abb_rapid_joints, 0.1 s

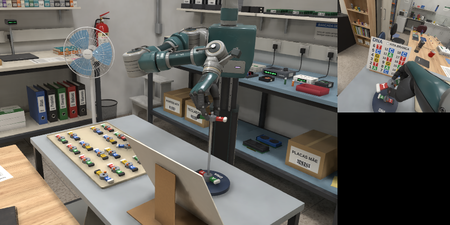R joints 79 29 -76 113 39 -100 121, 572 2 1098, 27 33 -91, 78 -63 0, 13, tips 15 28 124, 15 66 125, 7 45 62, -10 43 56, -22 41 50. Torso joints 761. Base. Camera 1581 106 1457, -92 -22 -33, -24 97 2
MoveAbsJ [78.9,28.9,-75.9,112.5,39.5,-99.5,120.9], vmax, fine, tool0;
g_MoveTo 12.5;
Set_thumb [15.2,27.9,124.3];
Set_index [15.2,66.1,125.2];
Set_middle [6.6,44.8,62.5];
Set_ring [-10.1,43.1,55.8];
Set_little [-22.0,41.4,50.4];
Set_torso [761.1];
Set_base [0.0,0.0,0.0];

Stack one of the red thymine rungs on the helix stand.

MoveAbsJ [77.7,29.3,-77.9,112.6,37.8,-97.8,122.1], vmax, fine, tool0;
g_MoveTo 0.0;
Set_thumb [16.7,41.2,120.5];
Set_index [17.2,52.2,121.4];
Set_middle [6.6,44.8,62.3];
Set_ring [-10.2,43.2,55.4];
Set_little [-21.7,41.5,50.5];
Set_torso [762.4];
